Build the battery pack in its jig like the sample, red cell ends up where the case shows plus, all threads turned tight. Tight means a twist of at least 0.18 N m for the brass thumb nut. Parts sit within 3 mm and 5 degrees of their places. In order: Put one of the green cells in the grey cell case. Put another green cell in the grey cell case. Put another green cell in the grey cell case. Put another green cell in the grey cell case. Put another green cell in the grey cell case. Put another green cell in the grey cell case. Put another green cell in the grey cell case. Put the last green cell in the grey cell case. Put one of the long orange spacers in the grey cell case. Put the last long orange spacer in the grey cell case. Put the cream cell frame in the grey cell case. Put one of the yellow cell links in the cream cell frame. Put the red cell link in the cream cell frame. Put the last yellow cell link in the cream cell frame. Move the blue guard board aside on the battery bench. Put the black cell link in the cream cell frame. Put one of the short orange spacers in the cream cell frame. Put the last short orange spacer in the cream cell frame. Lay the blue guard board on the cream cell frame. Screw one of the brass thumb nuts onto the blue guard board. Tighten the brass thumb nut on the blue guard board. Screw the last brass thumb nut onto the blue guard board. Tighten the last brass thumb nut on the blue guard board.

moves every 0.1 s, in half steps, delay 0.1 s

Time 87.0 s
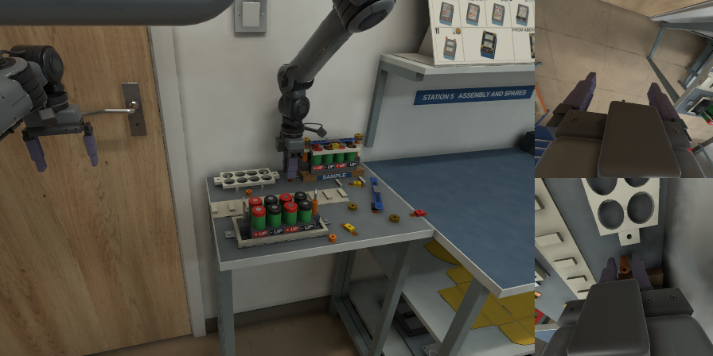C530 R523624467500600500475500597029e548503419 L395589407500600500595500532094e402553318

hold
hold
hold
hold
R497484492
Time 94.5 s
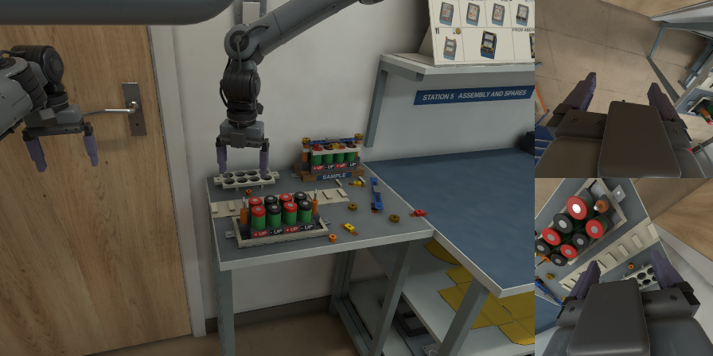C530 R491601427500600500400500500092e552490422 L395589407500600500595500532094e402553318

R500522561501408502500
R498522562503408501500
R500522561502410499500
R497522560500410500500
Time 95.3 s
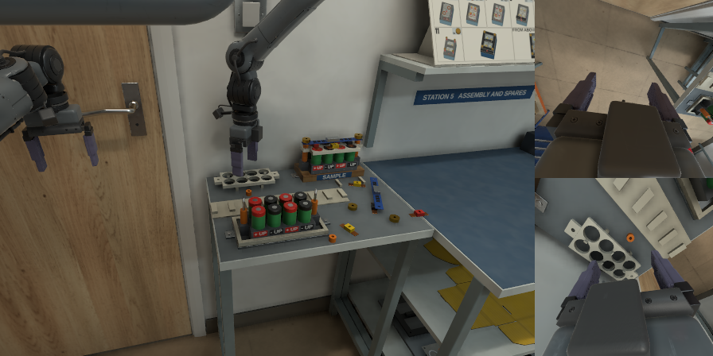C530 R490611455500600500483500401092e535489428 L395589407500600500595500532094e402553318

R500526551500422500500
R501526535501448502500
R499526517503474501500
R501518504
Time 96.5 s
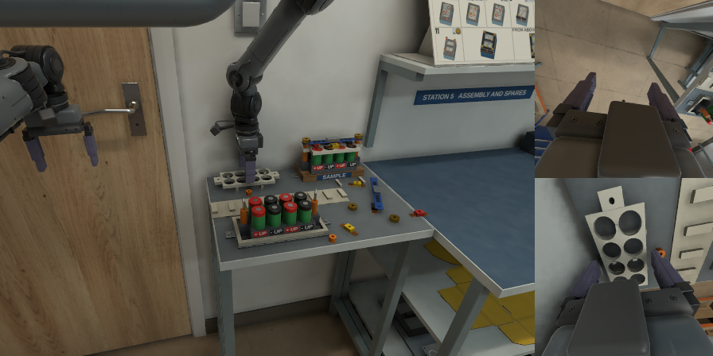C530 R490623463500600500525500403092e525497428 L395589407500600500595500532094e402553318

R500518500
R500510500
hold
hold
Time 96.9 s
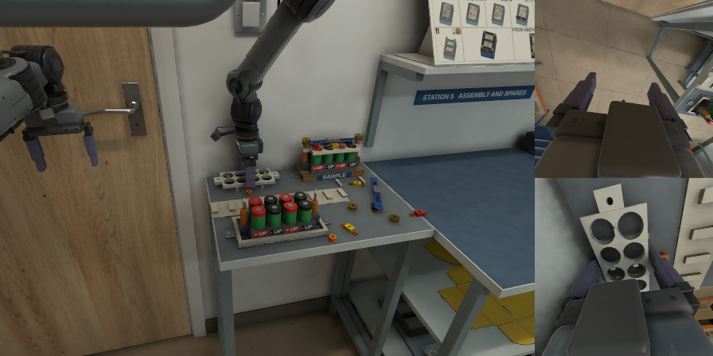C530 R490626463500600500526500403092e524499427 L395589407500600500595500532094e402553318

R500500500500500500460
R500500500500500500460
R500500500500500500460
hold
R500500500500500500460
R500500500500500500490
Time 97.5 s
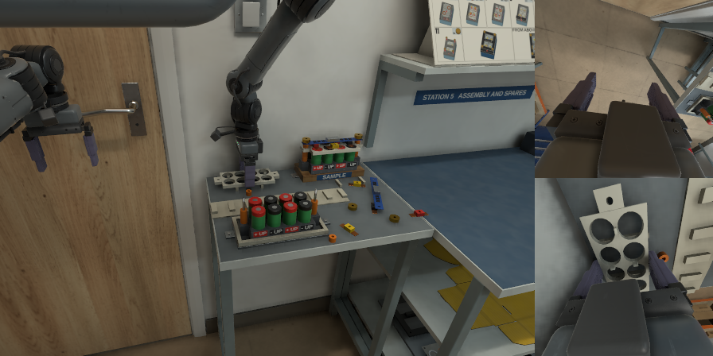C530 R490626463500600500526500403081e524499427 L395589407500600500595500532094e402553318

R500500500500500500490
R500500500500500500490
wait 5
R503484495
R509466482
R520458459e566470501
R528458433e582472493
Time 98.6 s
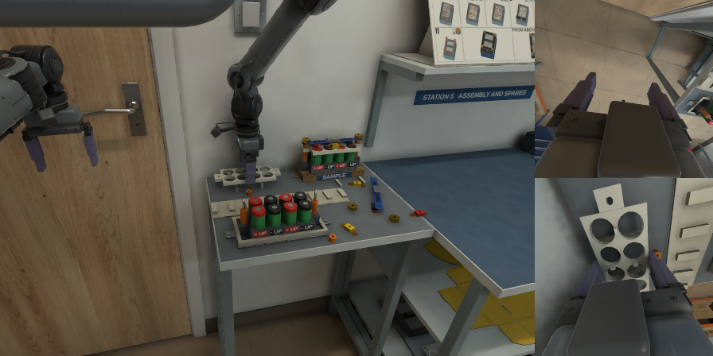C530 R492620458500600500525500403081e532494428 L395589407500600500595500532094e402553318

R532458421
R534460419
R534460419
R535460416
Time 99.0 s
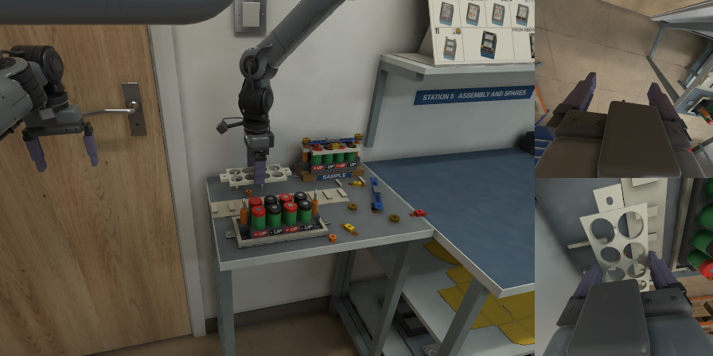C530 R500611440499600500525501403081e549487424 L395589407500600500595500532094e402553318

R534460414e568484471
R533460417e570492464
R536460418
R534460419499502498500
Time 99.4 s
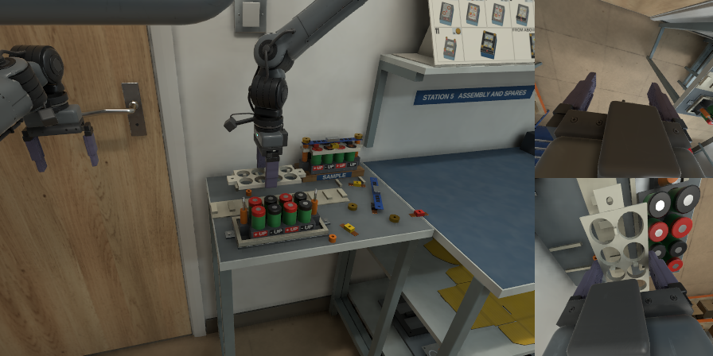C530 R507601422499600500526500403081e565484417 L395589407500600500595500532094e402553318

R531464424
R527474432
R519494456
R510512480
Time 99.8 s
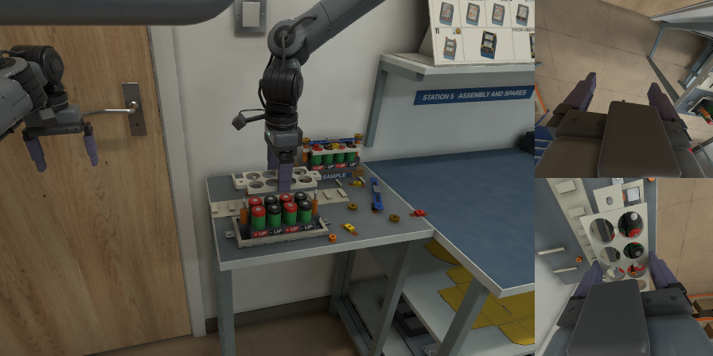C530 R513596407500600500525500403081e573482410 L395589406500600500595500532094e402553318

R503512495
hold
R500500500
hold
R498502501
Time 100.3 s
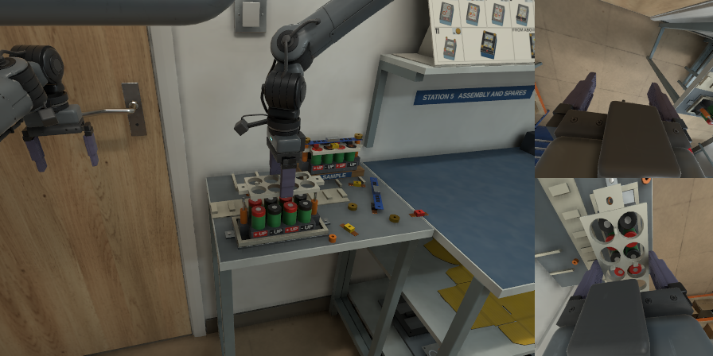C530 R514598407500600500525500403081e573483410 L395589407500600500595500532094e402553318

R500508500
R500514500
R500518500e503516495
R500520500e504516494
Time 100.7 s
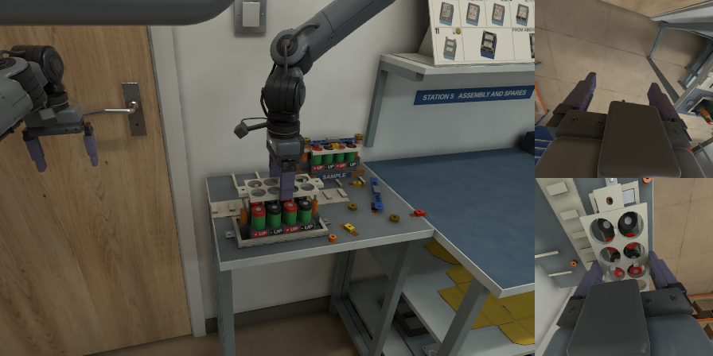C530 R514601407500600500525500403081e573485410 L395589407500600500595500532094e402553318

R502520499e499512498
R501520502e496514499
R500520500e496514499
R497516499e495506504
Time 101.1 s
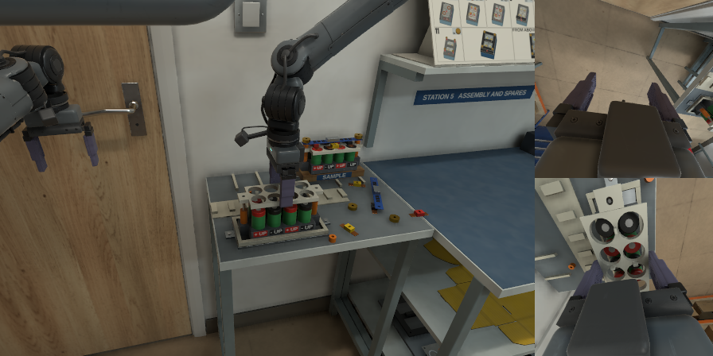C530 R514605407500600500525500403081e572488410 L395589407500600500595500532094e402553318

R500508500
hold
R500504500
hold
hold
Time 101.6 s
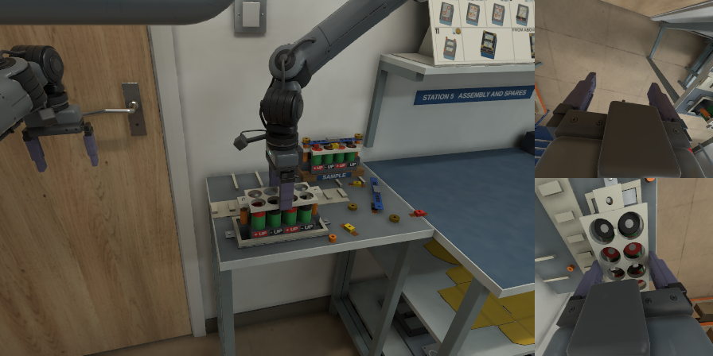C530 R514606407502600500525500403081e571488411 L395589407500600500595500532094e402553318

R499502498
R497500497
R496500495
hold
R497500499499500503500
R500500500
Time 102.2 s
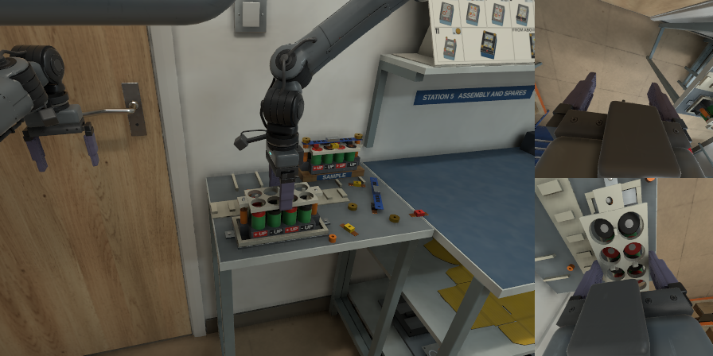C530 R514606407501600501525500403081e571488411 L395589407500600500595500532094e402553318

R501500504
R502502506
hold
hold
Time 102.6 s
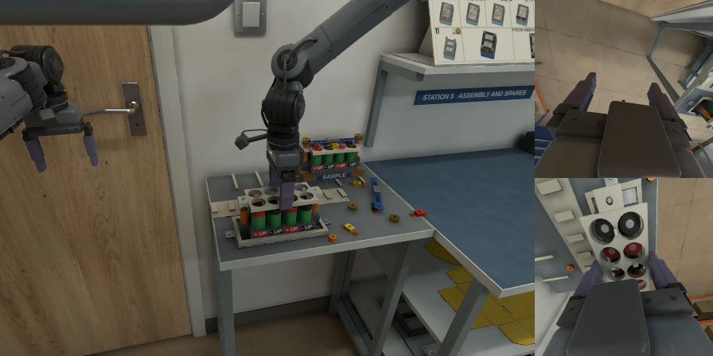C530 R514606407500600500525500403081e572488410 L395589406500600500595500532094e402553318

R498500501
R497500499
R497500499501500502500
hold
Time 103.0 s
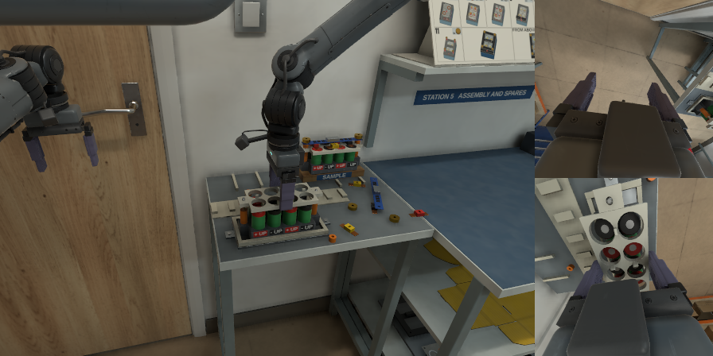C530 R514606407500600500525500403081e572488410 L395589407500600500595500532094e402553318

hold
R500510500
R500518500
R499522498
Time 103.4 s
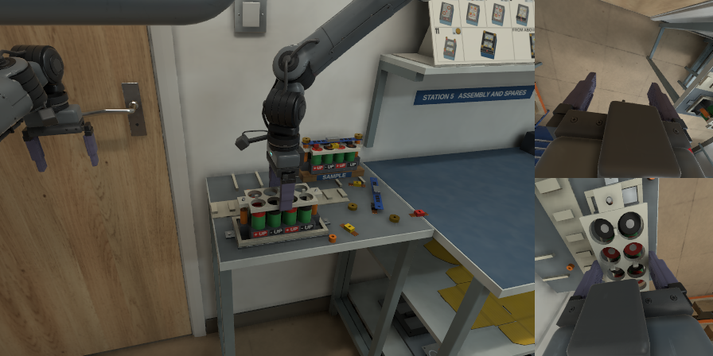C530 R514608407499600500525500403081e571489410 L395589407500600500595500532094e402553318

R499520498
R500512500
hold
R500502500
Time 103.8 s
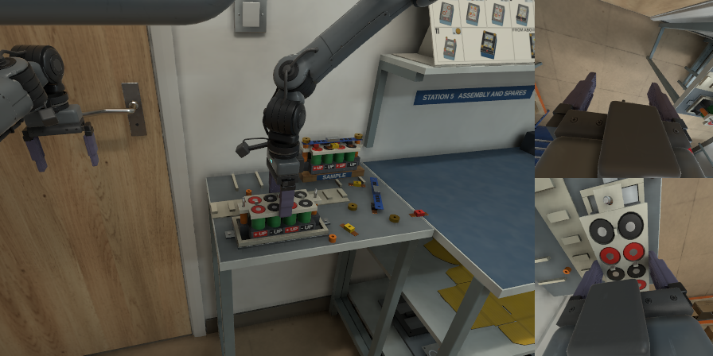C530 R514611407498600500526500403081e571490410 L395589407500600500595500532094e402553318

hold
R500502500501502497510
R500502500501502497508
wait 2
R500502500499500498500
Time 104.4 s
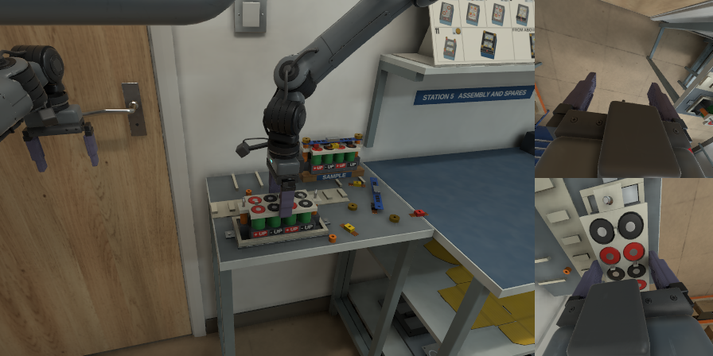C530 R514611407499600500525500403091e571491410 L395589407500600500595500532094e402553318

hold
hold
hold
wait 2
R500486500
